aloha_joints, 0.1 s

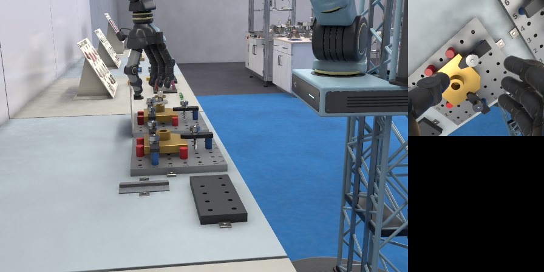R joints -55 43 -70 113 42 61 92, 630 18 206, -5 -6 -100, -60 -79 8, 71, tips 0 -48 176, 30 45 178, 0 46 178, -30 45 178. Torso joints 537. Base. Camera 515 1418 427, -3 -96 -27, -100 4 -1
[-0.956, 0.746, -1.228, 1.968, 0.736, 1.056, 1.609, 0.47, 0.000, -0.048, 0.176, 0.030, 0.045, 0.178, 0.000, 0.046, 0.178, -0.030, 0.045, 0.178, 0.537, 0.000, 0.000, 0.000]

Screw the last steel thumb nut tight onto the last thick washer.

done
